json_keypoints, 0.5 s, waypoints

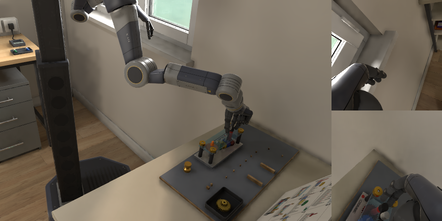R 446 -497 100, 0 0 -100, 94 35 0, 31, tips 15 23 124, 25 70 125, 6 69 125, -10 43 56, -22 42 51. L 315 177 253, -16 6 -98, -93 34 17, 96, tips 15 12 123, 21 -106 124, 4 -106 125, -13 -107 122, -28 -104 102. Base. Camera -163 -1142 671, 39 76 -53, 91 -41 8
{"right": {"points": [446.4, -497.4, 219.6, 422.2, -506.0, 99.6, 470.3, -487.8, 99.6], "thumb": [14.7, 22.6, 124.1], "index": [24.8, 69.6, 125.4], "middle": [6.4, 68.5, 125.2], "ring": [-9.8, 42.6, 55.7], "little": [-21.9, 41.9, 50.8]}, "left": {"points": [334.3, 170.3, 370.9, 260.9, 197.0, 262.8, 368.2, 157.8, 242.6], "thumb": [15.0, 12.1, 123.1], "index": [21.1, -105.7, 124.2], "middle": [4.0, -106.2, 125.3], "ring": [-12.5, -106.9, 121.6], "little": [-28.1, -104.4, 102.2]}, "base": [0.0, 0.0, 0.000]}

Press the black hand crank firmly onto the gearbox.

{"right": {"points": [446.0, -497.8, 220.7, 417.7, -507.9, 100.7, 473.8, -486.6, 100.7], "thumb": [14.7, 19.6, 124.1], "index": [23.7, 75.2, 125.4], "middle": [6.4, 75.2, 125.2], "ring": [-9.7, 41.3, 61.0], "little": [-21.9, 40.3, 57.5]}, "left": {"points": [334.5, 170.5, 370.8, 261.2, 197.1, 262.7, 368.5, 157.9, 242.5]}}
